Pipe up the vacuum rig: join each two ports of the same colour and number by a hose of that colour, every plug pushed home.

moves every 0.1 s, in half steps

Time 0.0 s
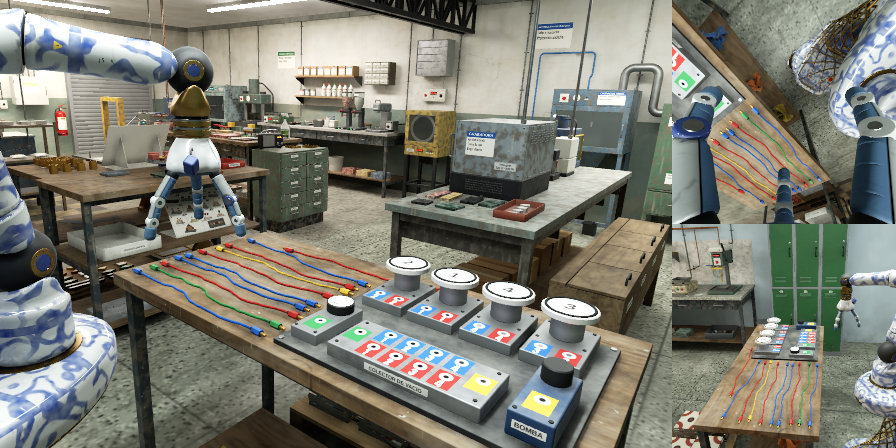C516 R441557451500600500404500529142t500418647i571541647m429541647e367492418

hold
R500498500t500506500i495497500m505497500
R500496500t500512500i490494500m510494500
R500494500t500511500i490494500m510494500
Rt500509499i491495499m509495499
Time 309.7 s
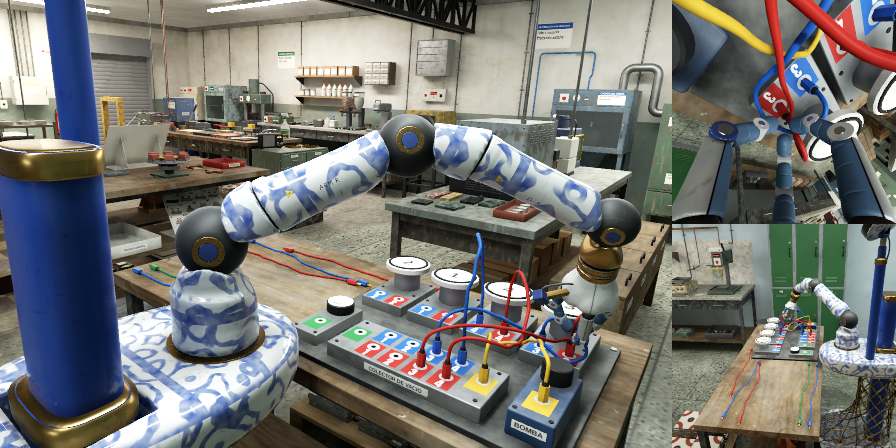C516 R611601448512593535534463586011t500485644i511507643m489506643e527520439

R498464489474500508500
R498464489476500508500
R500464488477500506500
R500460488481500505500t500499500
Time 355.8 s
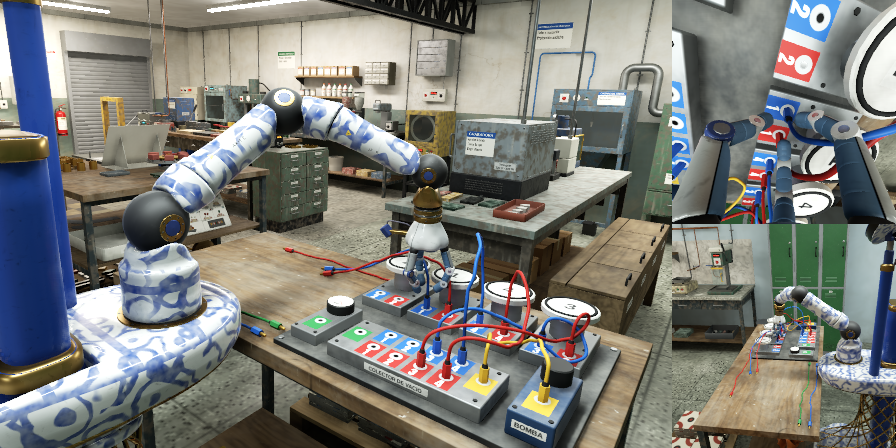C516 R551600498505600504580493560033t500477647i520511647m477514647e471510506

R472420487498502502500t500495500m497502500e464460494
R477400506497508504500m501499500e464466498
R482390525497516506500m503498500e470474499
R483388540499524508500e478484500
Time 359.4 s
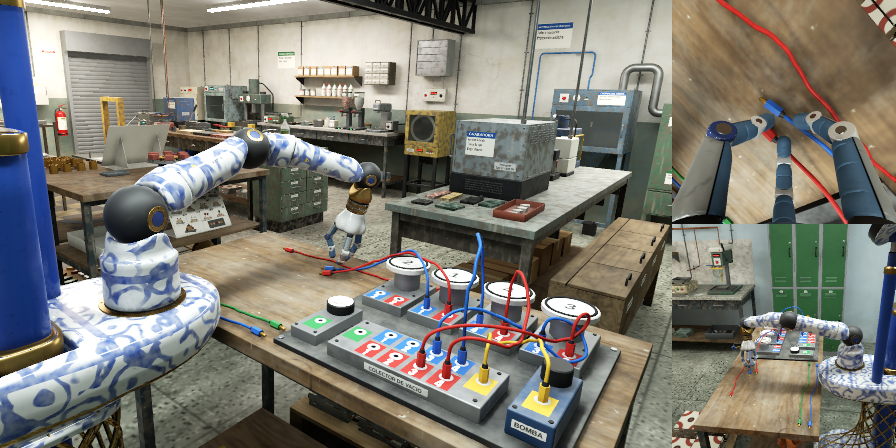C516 R504614578474596513586529458025t500479647i518510647m482510647e447534540

B499515499
hold
hold
hold
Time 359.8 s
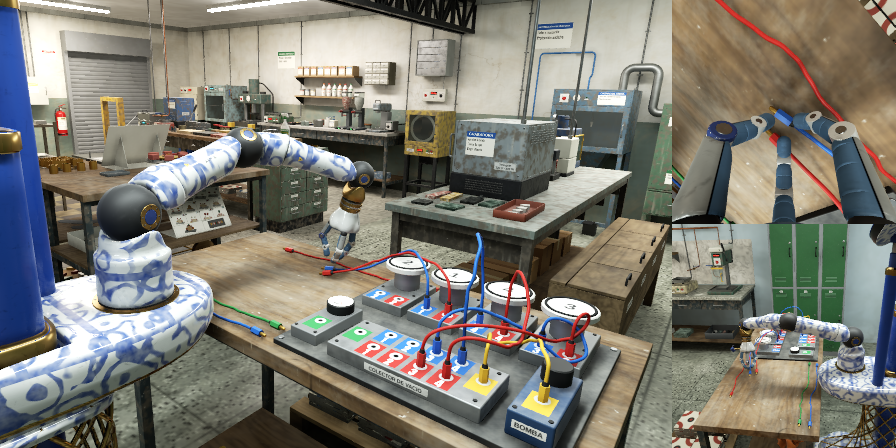C516 R502614579474596513586529458025t500479647i518510647m483510647e444534542

hold
R498506498
R499512496
R497516495
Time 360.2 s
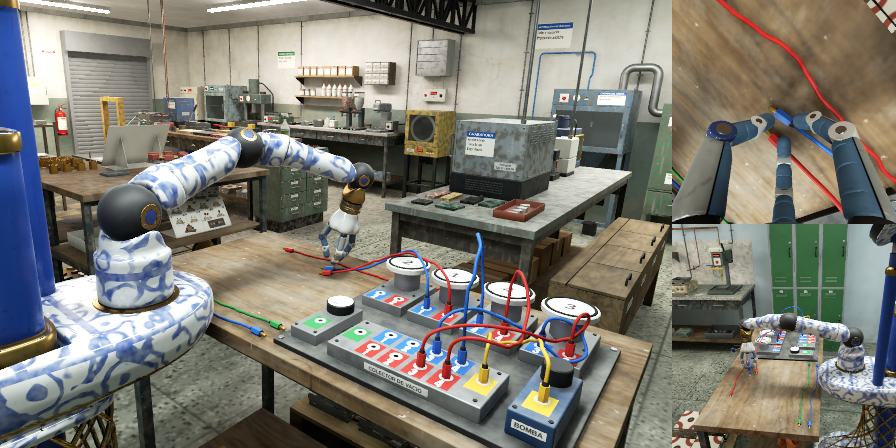C516 R501615579474596513586529458025t500479647i518510647m483510647e444534542

R497518495498498498500
R497518495
R498518498
R498518498
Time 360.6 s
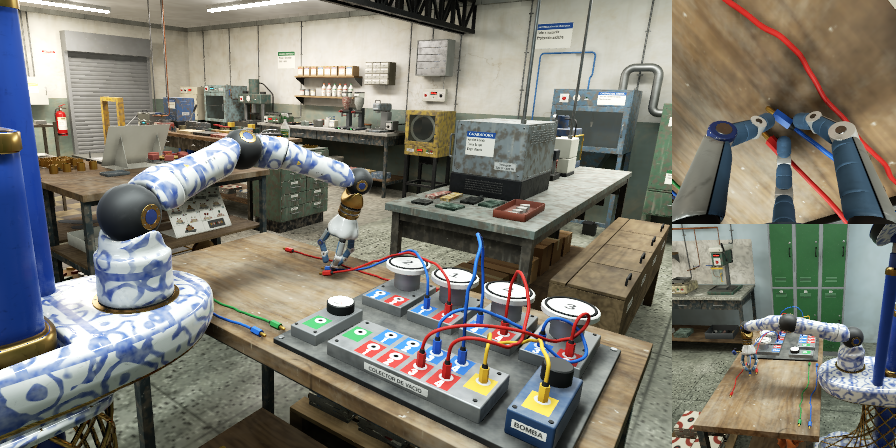C516 R501619578475596512587528458025t500479647i518510647m483510647e443535543

R500516498
R500512500
R500508500
R496502501
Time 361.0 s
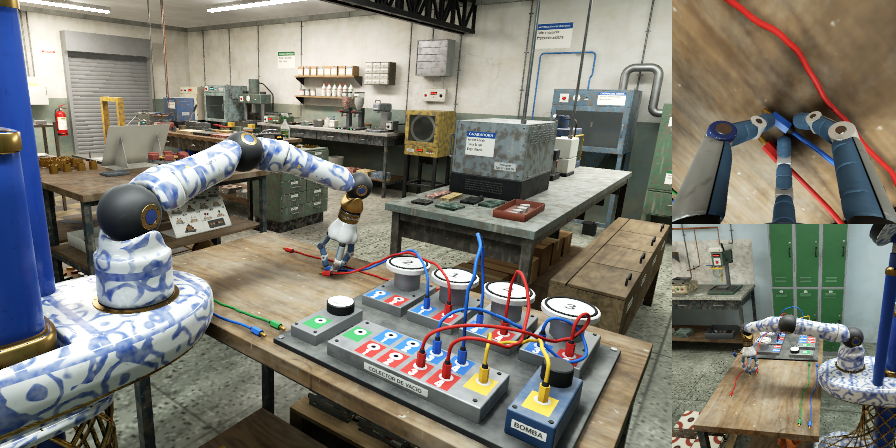C516 R501621578475596512587528458025t500479647i518510647m483510647e444537543

R493502503
R493502503
hold
hold
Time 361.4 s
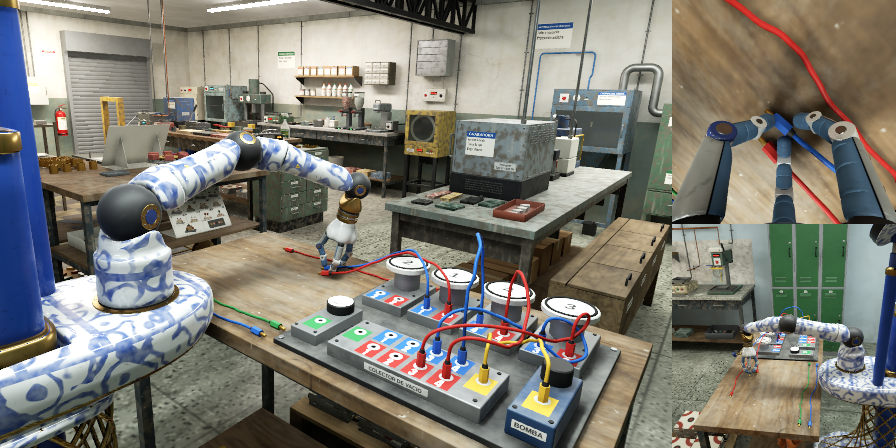C516 R500621579475596512587528458025t500480646i518510647m483510647e443536543

hold
R498502502501500504500i496498500m503498500
R496502501505500507500i495497500m504497500
R496504501505500509500m504497500
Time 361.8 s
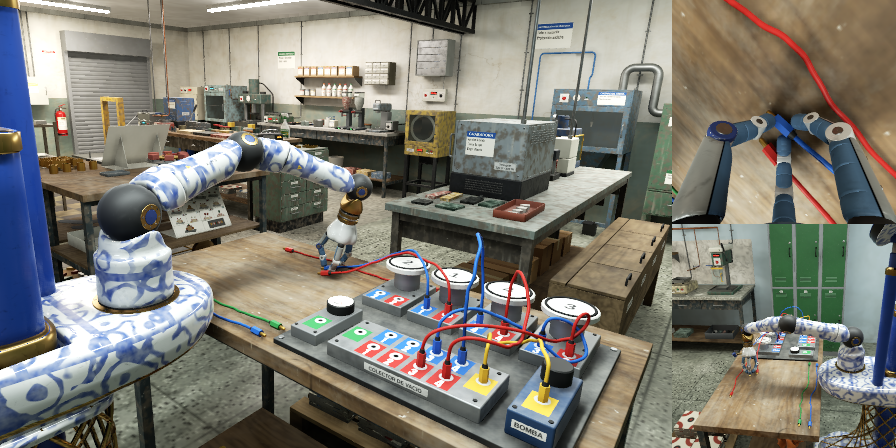C516 R499621579472595514586531459020t500480646i515509647m485509647e444537543

R493502503504500511500i495497499m504497500
R493502503504500511500t500501500i497499499m502500499
R495502503505500509500t500505498i493496497m506497497
R496502501503500507500t500510496i489494494m511495494
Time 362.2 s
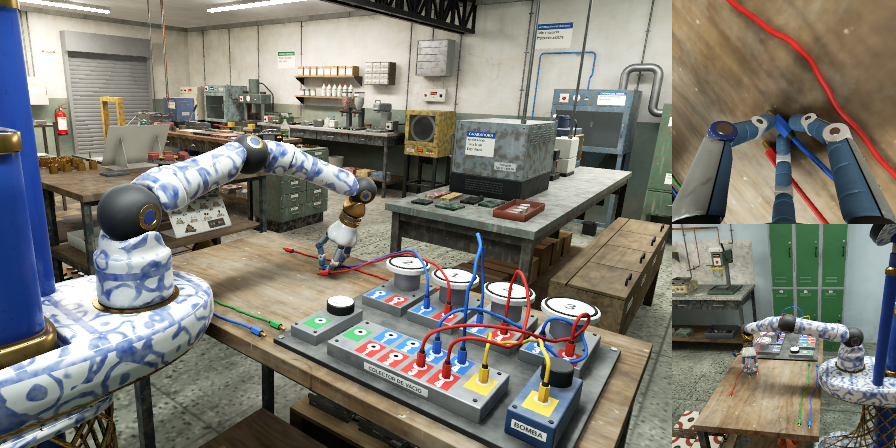C516 R498622580465592516583538460017t500481646i513507647m486507646e447538541

Rt500511495i486492492m514493492
R500500500502500500500
Rt500508497
R500502500t500507497i487494493
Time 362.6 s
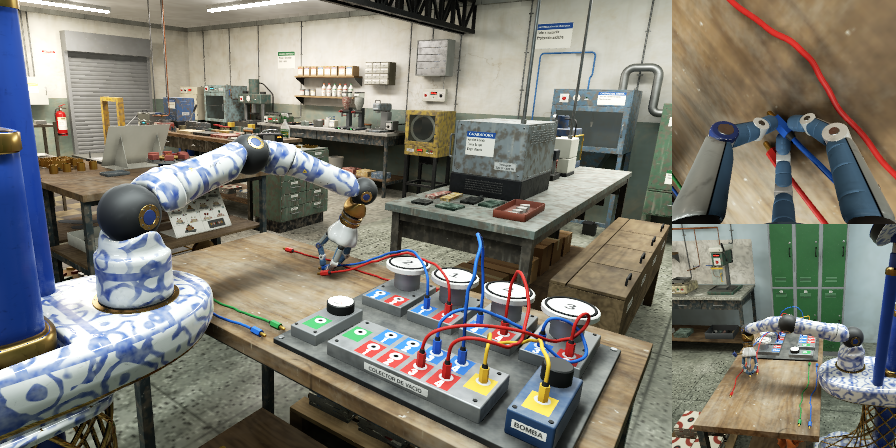C516 R498622580465592517583539460014t500483645i513506646m487506646e448538541

hold
R500500500t500510495i483492490m516492490
R500496500t500511495i482492489m517492490
R500490500m518492490
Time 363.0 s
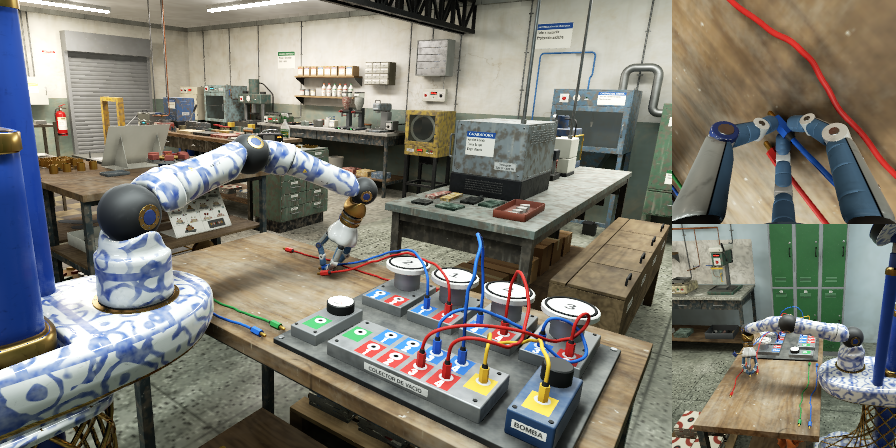C516 R498621580465592517583539460013t500484645i512506646m488506645e448538541

R500484500
R500478500
R500476500i481492489
R500480500t500508496
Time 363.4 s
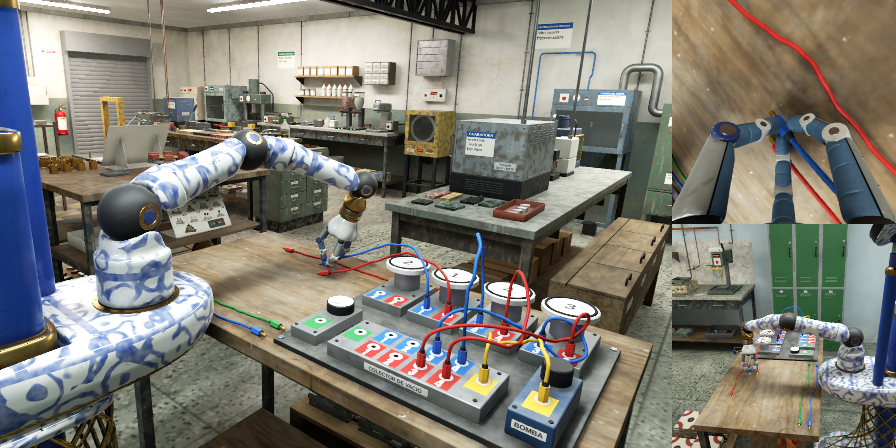C516 R498617580465592517583539460011t500486644i512506646m488506645e447535540

Ri481493489m518493489
hold
Rm519493489
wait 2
R499492494t500511495i478492487m522492487
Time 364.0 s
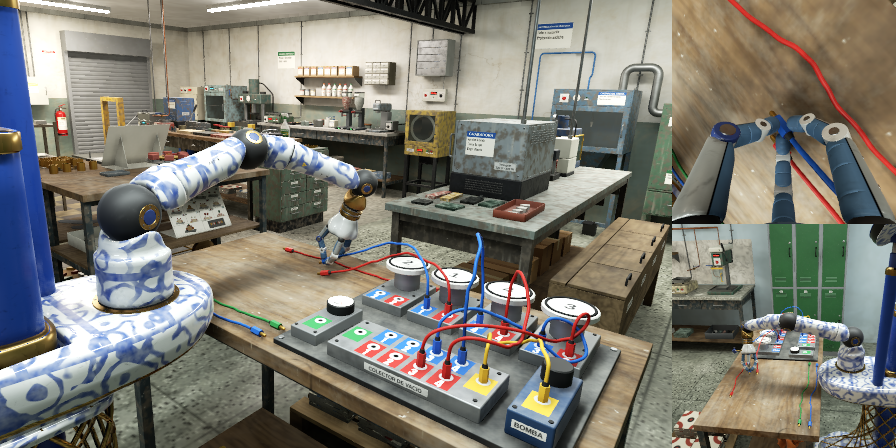C516 R498616580465592517583539460011t500486644i512506646m488506645e447535540

R496482487t500515492i473489481m527489482e489488502
R491472470498498500500t500515491i472488480m528489480
R487464453498496498500
R483452430499490492500t500514492i471488479
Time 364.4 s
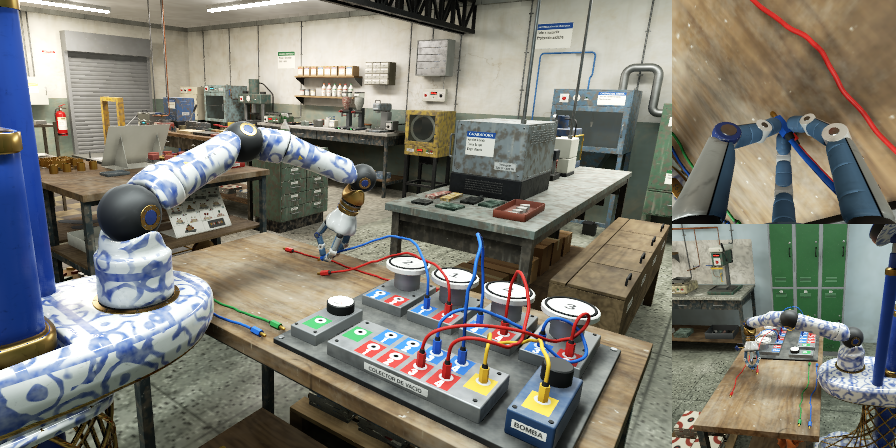C516 R496611574465592516584538461010t500488643i512506645m489506645e444529540

R484446412500482488500t500513493
R484446400500474486500e456430485
R491448395505470485500i471489479e459432477
R495452392507466483500
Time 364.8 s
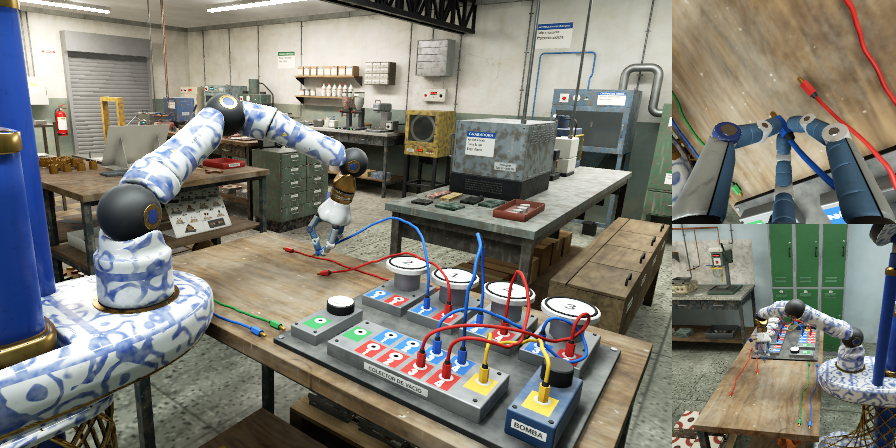C516 R493600554473595514592530476009t500488643i512506645m489506645e434513537

R502454391509464479500
R509460394512466478500
R515464395512466474500
R521468394511470469500t500512494i470489479m529489480e483440443
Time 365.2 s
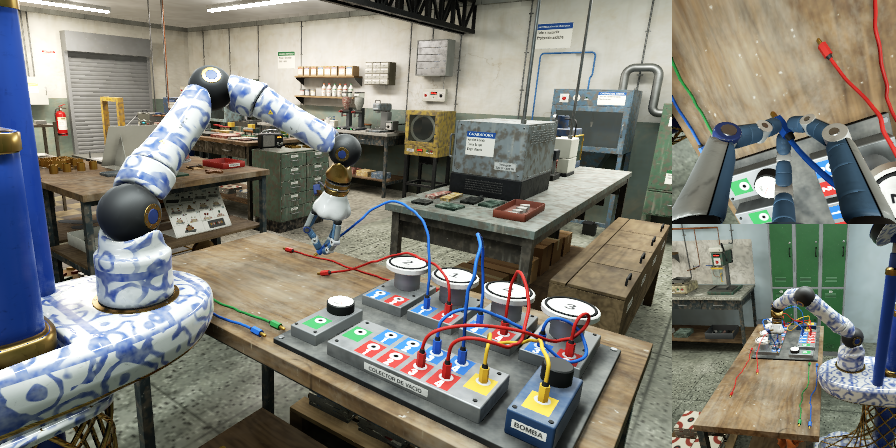C516 R495592532485597518599515502009t500488643i512506645m489506645e430498526

R526470393510472465500e484444439
R529476395508476463500t500511494i470489478m529489479e486448435
R533480396506478461500e491454430
R537486399504482460500e493460430
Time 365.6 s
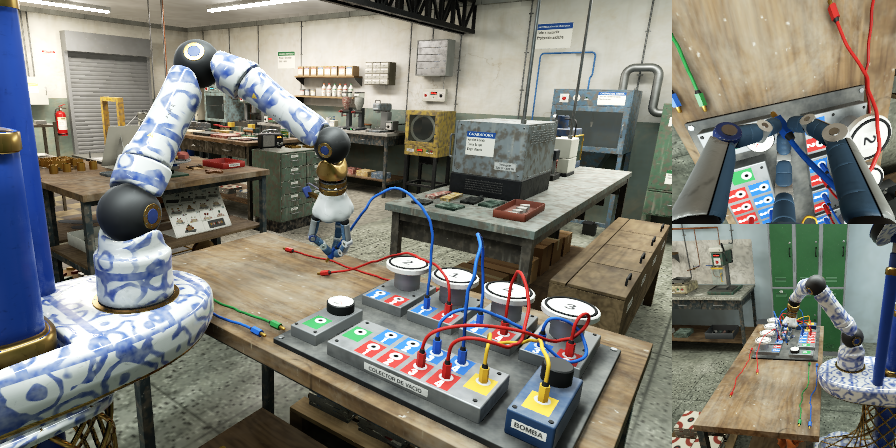C516 R501587510507597524597488520009t500488643i512506645m489506645e427487512

R542492402501486458500e499466431
R546500402499486457500e509474435
R550508403499486457500e522484439
R554518405497488459500e541498450
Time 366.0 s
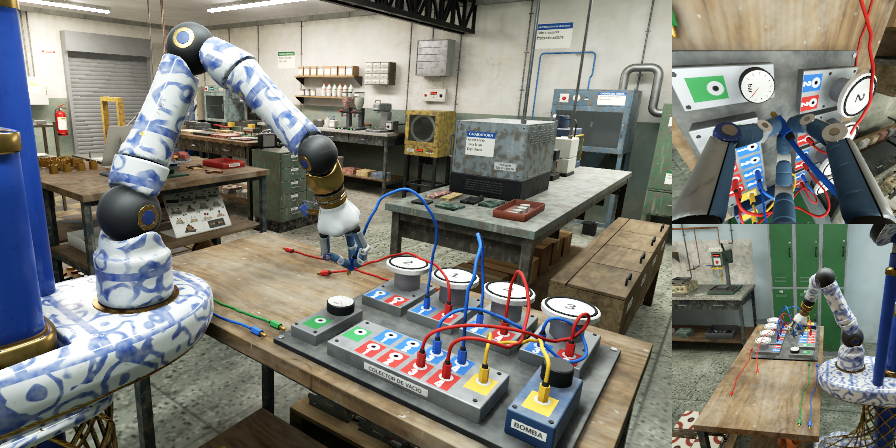C516 R511587490533590528586460530009t500488643i511506645m489506645e430482497

R558526406496490461500e561512461
R557540412498490465500t500510494i469489477m530489478e585530475
R556550420501488470500e599548480
R547554437502490478500
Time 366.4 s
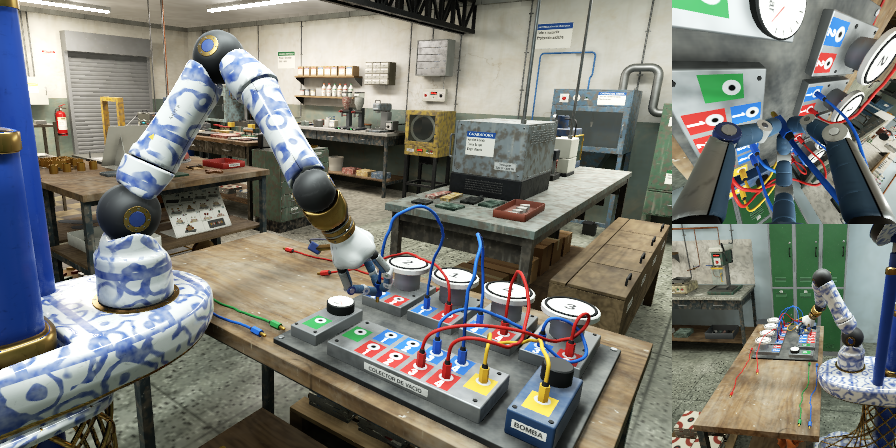C516 R523594471551580530571441538009t500488643i511506645m489506645e446488491

R535552457502492486500t500510495
R522540479501496492500i469490477
R511526492
R504512499
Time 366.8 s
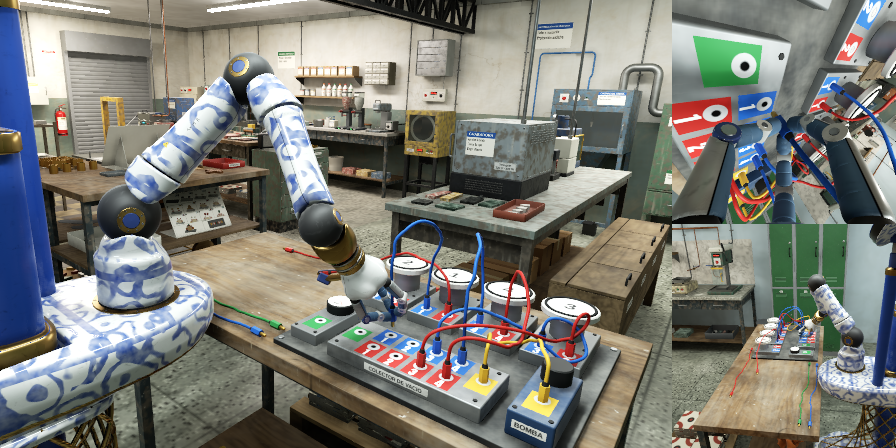C516 R529603465555577533566436539010t500488643i511506645m489506645e458496489

Ri469490478
Rt500509495
R500500500
hold
Rt500509496
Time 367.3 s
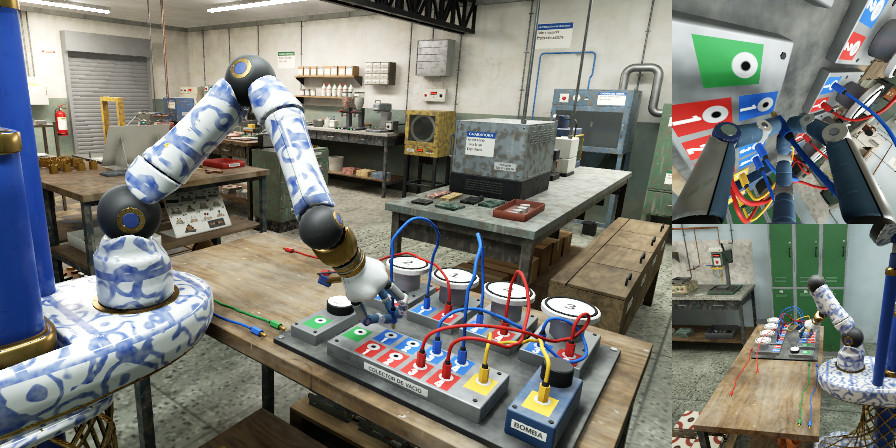C516 R529603465555577533566436539010t500488643i511506645m489506645e459497489

R498500500500500502500
R498502500499500506500
R498506500497500508500i468491477m531489477
R500510500496500510500
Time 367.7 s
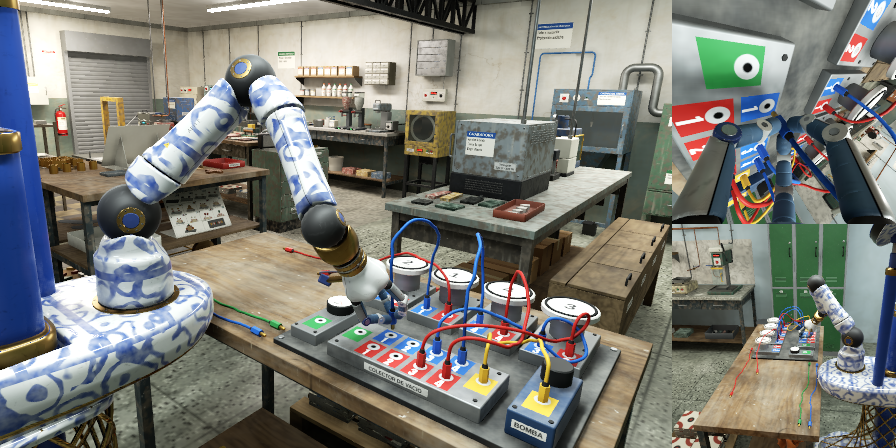C516 R528604465553579532568438540010t500487644i511506645m489506645e459497489

R500510500497500508500i468491478m530490478
R500510500i469491478m530490479
R500510500t500508496
R500512500m530490478
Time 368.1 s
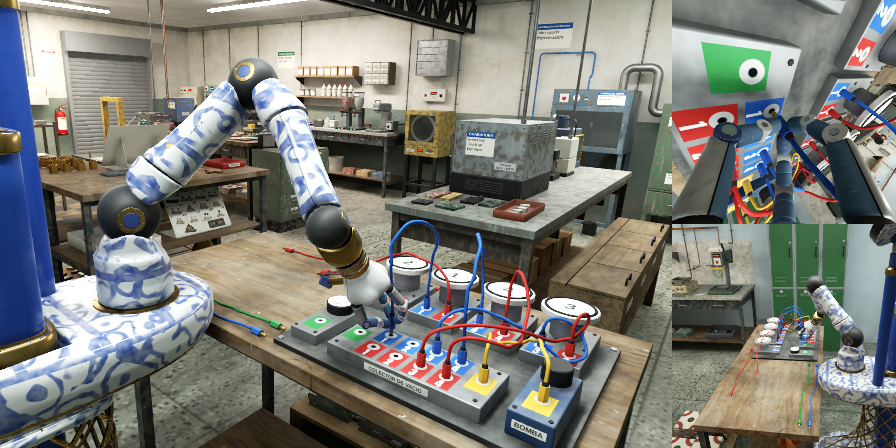C516 R528606465550581531570441541010t500488644i511507645m489506645e460498490

R500510500m531490478
R498508500i468491477
Ri468491478
Ri469491478m530490478
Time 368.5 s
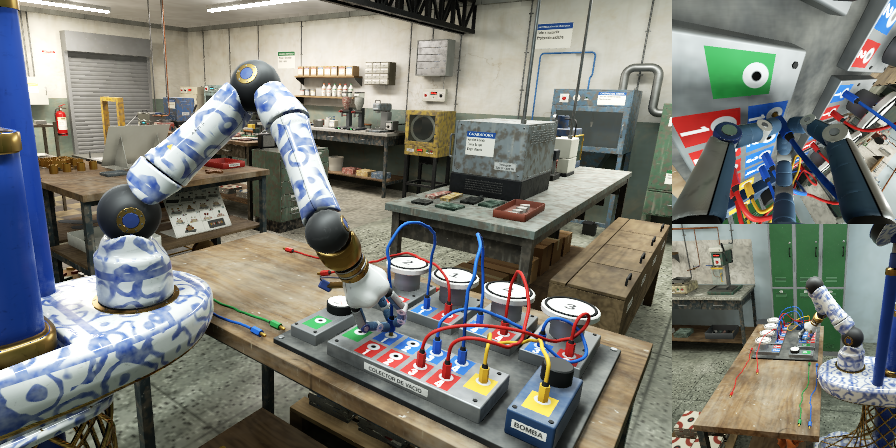C516 R528608465550581531570441541010t500488644i511507645m489507645e461499490

Rm530491479
Rt500507496
Rm530490478
R502506502t500517490i459483461m540483461
R502510502t500519488i458482457m542481457
R500514500t500519488i457482456m542481456
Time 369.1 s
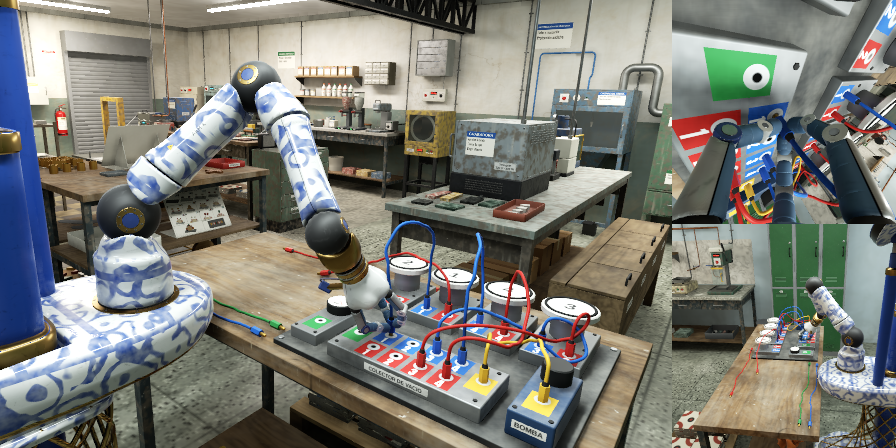C516 R528609465550581531570441541008t500489643i511507645m489507644e461499490

R500516500
R500516500t500518489i458482458m541482460
R502520500500500502500i459483460m540483461
R502522500t500517490
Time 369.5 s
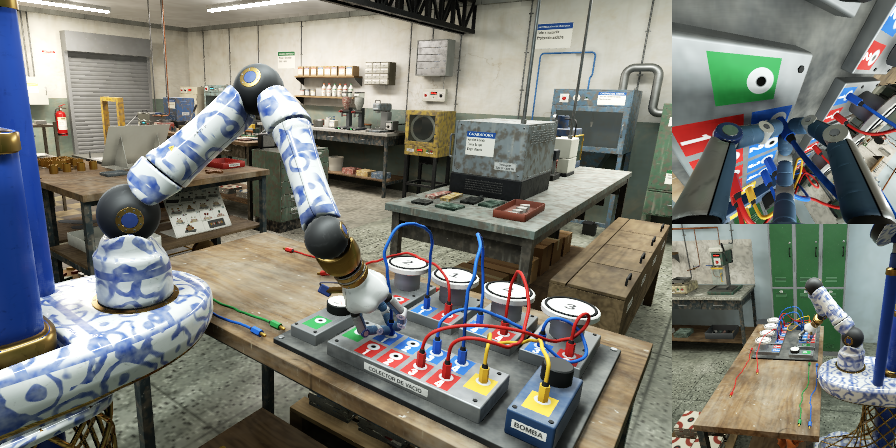C516 R528611465550581531570441541008t500490642i510508645m489508644e463501490

R502524502t500524482i463477462m536477464
R502520500
hold
hold
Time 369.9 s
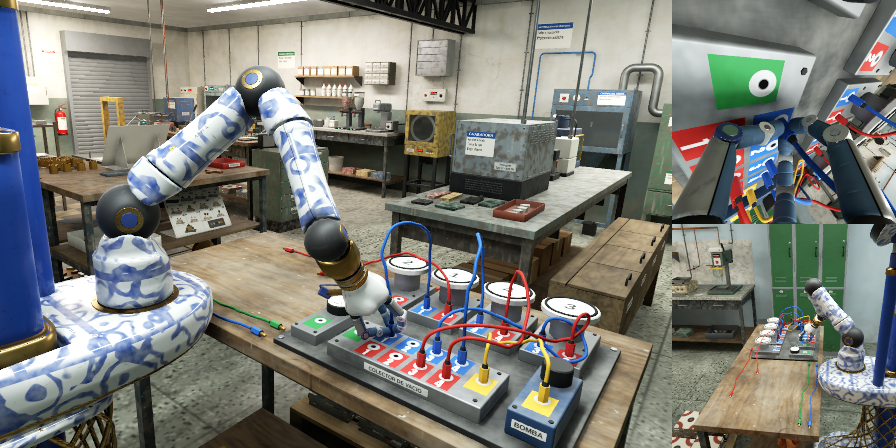C516 R528612465550581531570441541008t500492641i511508645m489508644e463501490

Rt500522484
hold
R502514500t500515491i472482479m527483480
R498508500t500504498i492495497m507495497
R496502499t500499500i500500501m500500501
R496496499t500498500i501500500m499500500
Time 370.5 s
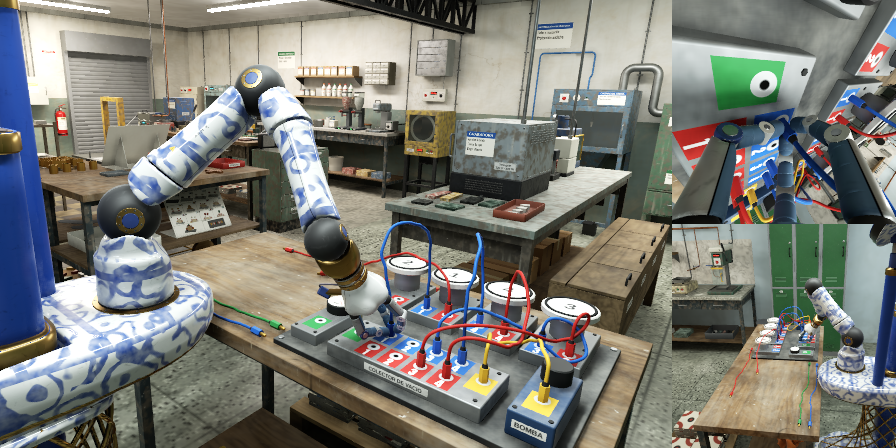C516 R528611465550581531570441541011t500491641i512510647m487510646e463501490

R498490500t500497500i501500499m500500499
R498488498500500502500t500497500m500500498
R498484498497500508500t500499500i500500499
R496482497492500513500t500501500i500500499
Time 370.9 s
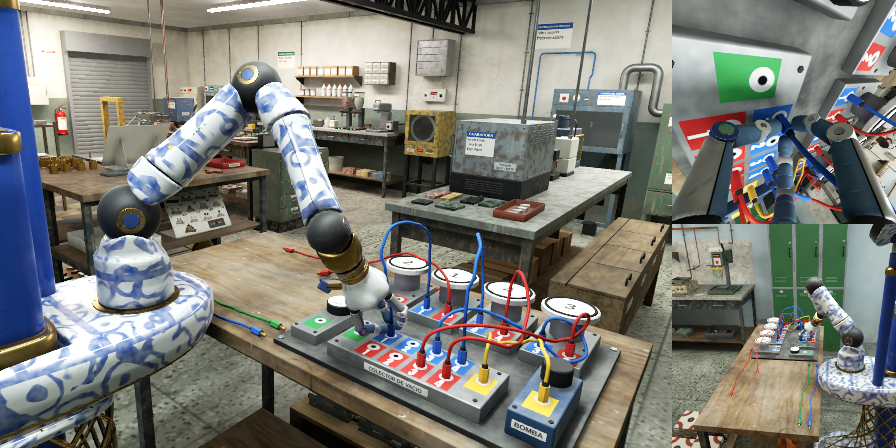C516 R527609465547583529572445542015t500488641i514510646m486510645e461499490

R492478497487500518500t500498501i502502499m498501500
R489476494484500526500t500489503i509504500m492504501
R483472491480500533500t500487504i509504501m491504502e487502542
R476466486477500539500t500488503m492503501e490512551
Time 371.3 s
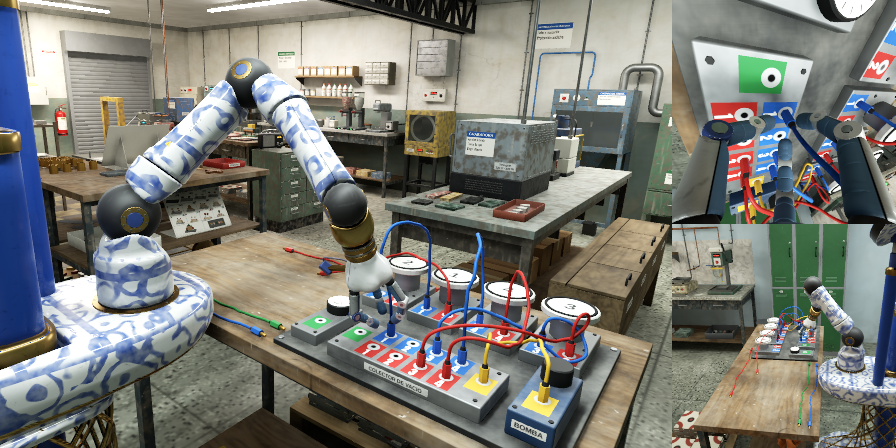C516 R524603463529594519581465547032t500478644i521513646m479513646e457498496

R465458480475500541500t500493503i504501501m495501501e490514549
R448446469476500537500t500496502e482502538
R435442477481500529500t500498501e470490532
R431456527489506518500t500499500e445480542
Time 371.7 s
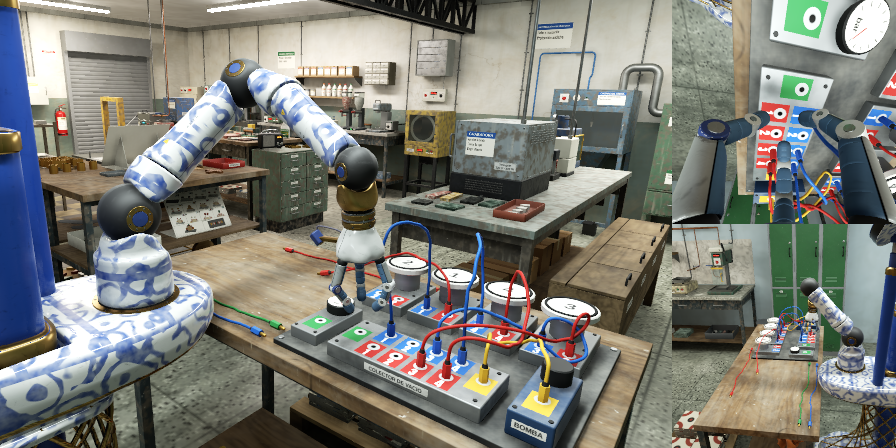C516 R512593458507600504586492550039t500473647i524514646m476514646e453498504

R436472581494512511500e426480557
R445484611496520510500e424492567
R452494618498526510500t500504500i497498500m503498500e432506570
R458500619500530512500i496498500m504498500e440518567
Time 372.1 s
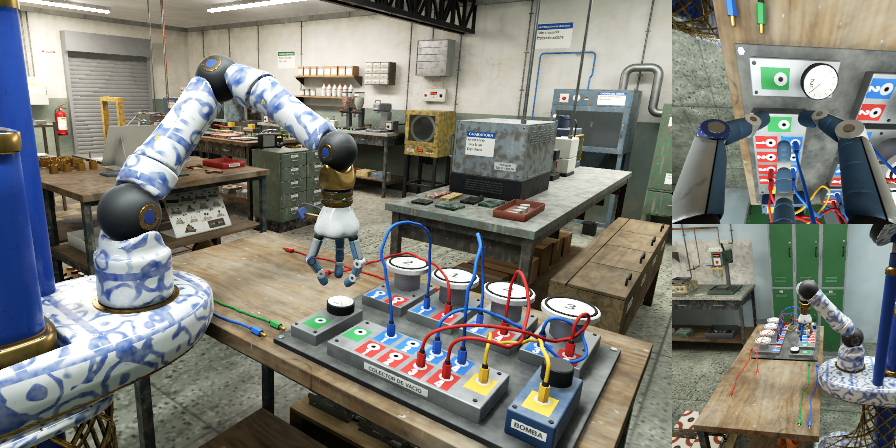C516 R501590480502600501593498536036t500474646i523513647m477513646e437495517

R465502616500532514500t500504500i496498500m504498500e449526563
R471504615500534514500t500504500i496498500m504498500e458530556
R475508617500536514500t500506498i493496497m507496497e465532551
R477512616500536514500t500500501i500499500m500500501e474536546
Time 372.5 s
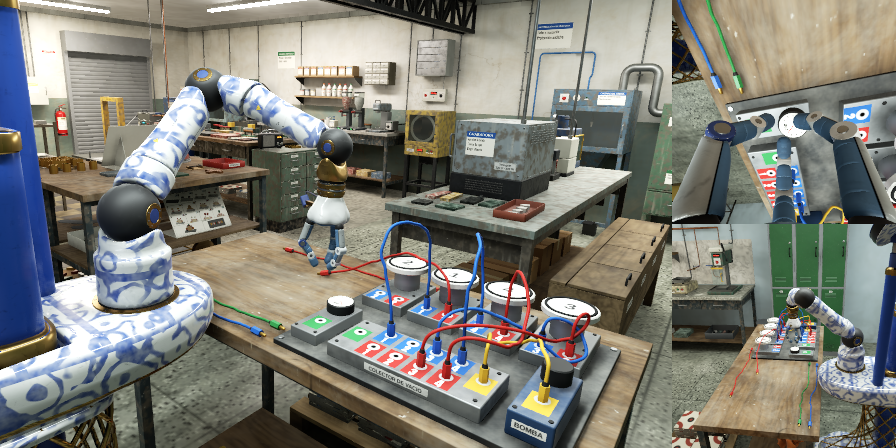C516 R495590504492600500599508511023t500480646i517510645m483510645e428501530

R481514616502536514500t500505498i494496497m506496497e481538541
R487518617502536514500t500514494i483490491m517490491e490540537
R491522616502536514500t500501500i500500501m501500500e499540532
R497528617504534513500t500495503i506504504m494503504e507542530
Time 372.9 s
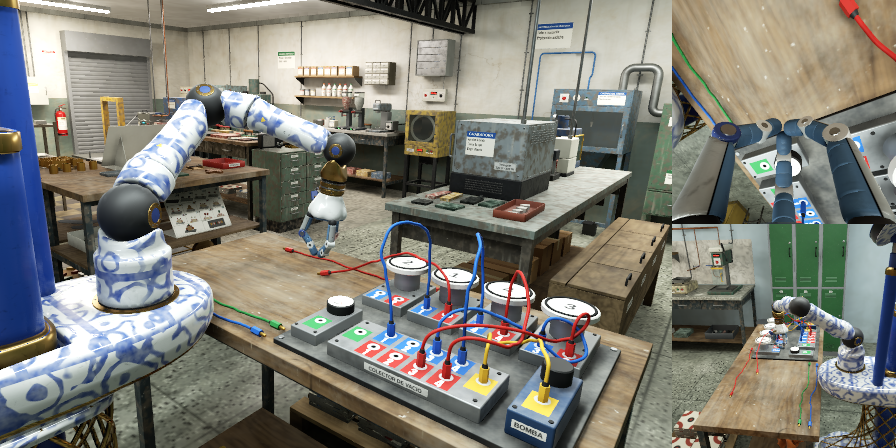C516 R492594529483599502597517485009t500486644i510506643m490506643e425510538

R503532618504532511500t500491504e514546527
R510538615504530511500i505503502m495503502e523550522
R514544614504528511500e531554519
R521550609507524509500e538558516
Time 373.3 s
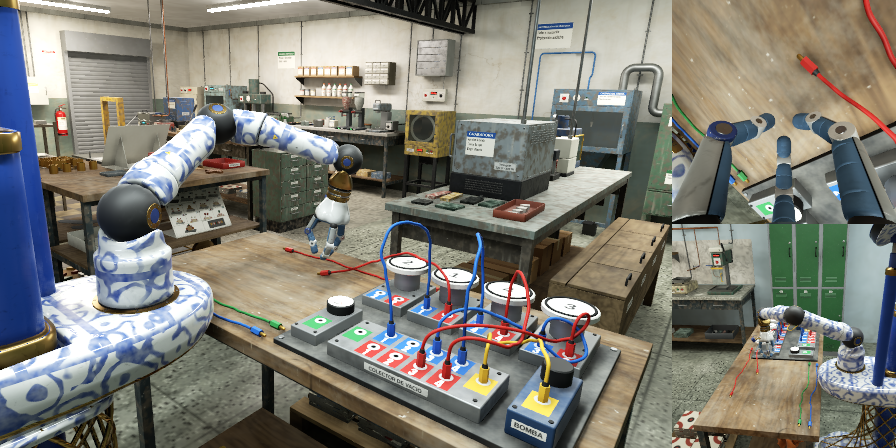C516 R494602553477597507591524465024t500479647i517510647m483510646e429521543

R522554599507520507500
R522554579505516505500
R517548557506512503500
R511538534
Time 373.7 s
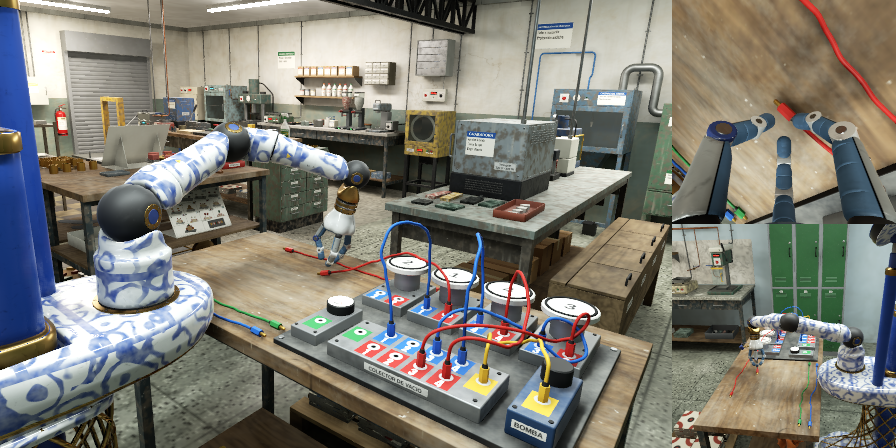C516 R498613568475596511586528457025t500479647i518510647m483510646e436531545

R506526515
hold
hold
R500500500
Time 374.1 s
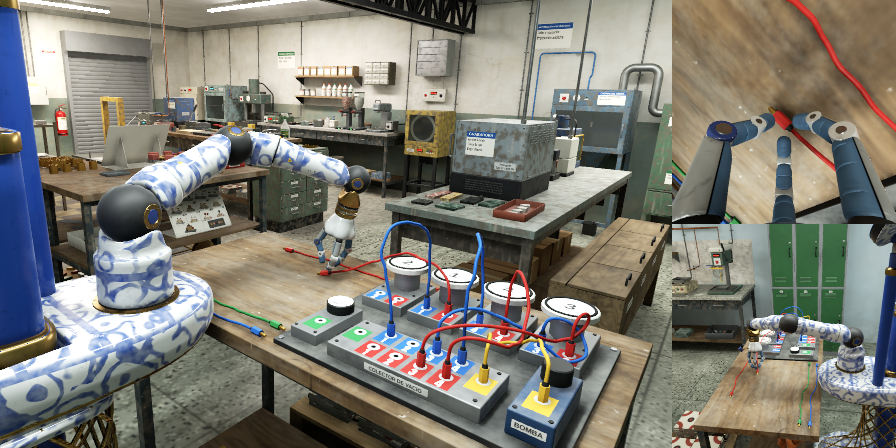C516 R499615569475596513586528457025t500479647i518510647m483510646e437533545

R500500500500500500500
hold
R500502498
R497506495500502500500
R495512495500504500500
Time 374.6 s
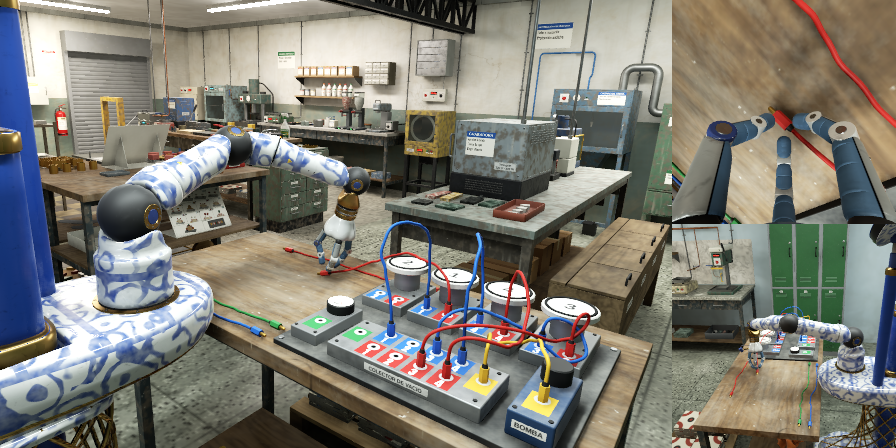C516 R498616568475596513585528456025t500479647i518510647m483510646e437533545

R495516495500506500500
R495520495498508500500
R496518497
R498516500
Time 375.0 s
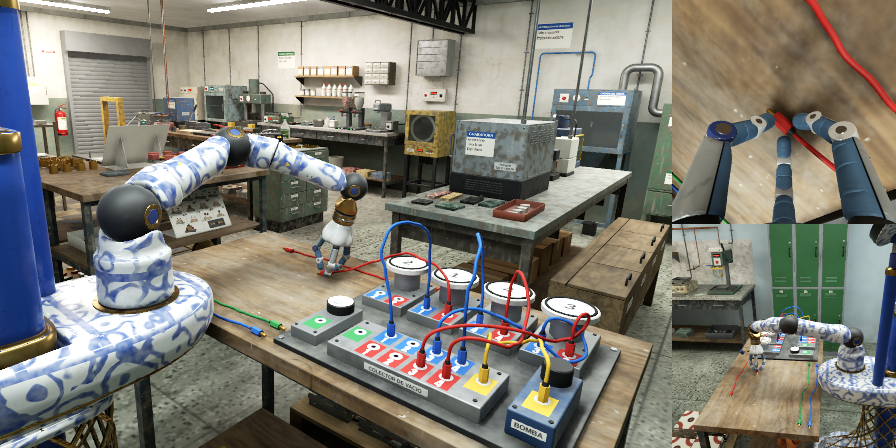C516 R497620568476596513584528453025t500479647i518510647m483510646e436534546

R500512500e499510504
Re497508504
R496504501
hold
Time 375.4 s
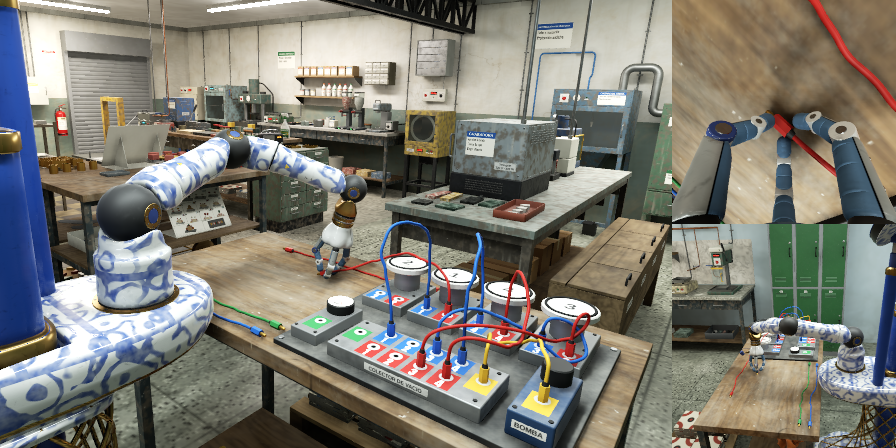C516 R497621568476596513584528453025t500480646i518510647m483510646e436536547

R496502501
hold
hold
hold
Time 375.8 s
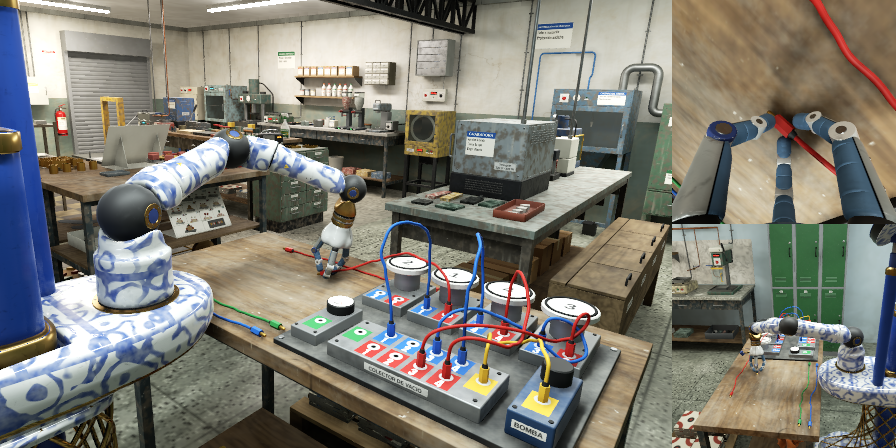C516 R497621568476596513584528453024t500480646i518510647m483510646e436535547

R498502502504500503500i496498500m504498500
R495504503505500507500
R495502503507500509500i496497500m504498500
R495502503505500509500i495497500m504497500
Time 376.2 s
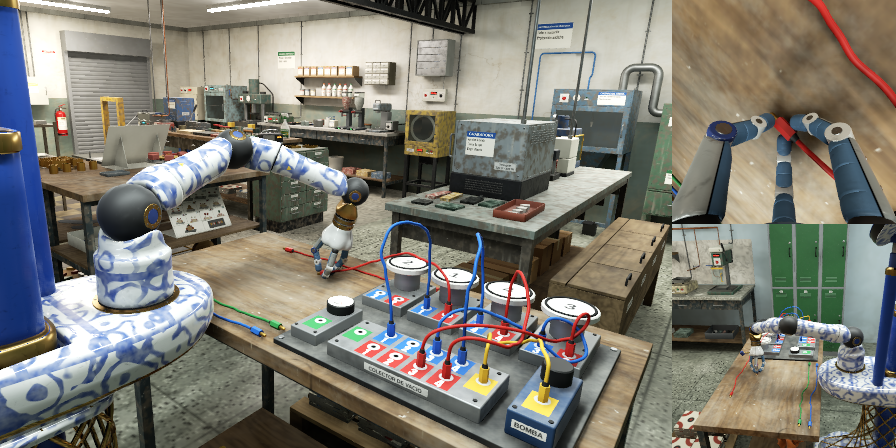C516 R496622569471594517582533454020t500479647i514508647m486508647e437536546

R493502503504500511500i499500500m504497500
R493502503504500511500t500503499i496498498m503498498
Rt500507497i492496495m508496495
Rt500511495i487493492m513494492
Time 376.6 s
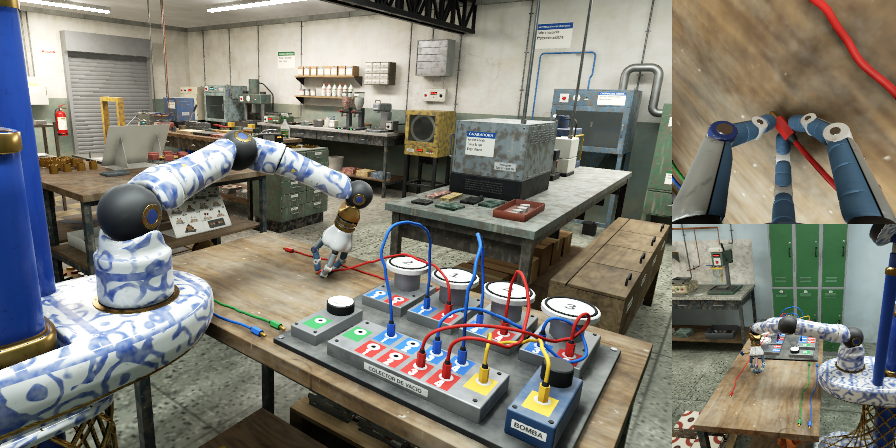C516 R495622569466592519580539454015t500482646i513507646m487506646e440536545

R500500500502500500500i487493493
Rt500508497
Ri487494493
Rt500508496i484493491m515494492
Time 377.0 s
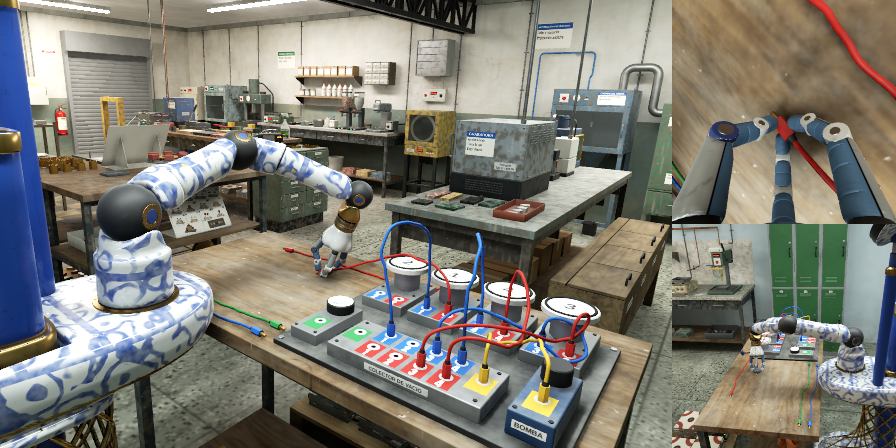C516 R495622569466592519580539455013t500483645i513506646m488505645e441536545

R500498500t500510495i482491489m517493490
R500494500t500511495
R500488500i481491489m517493490
R500480498t500509496
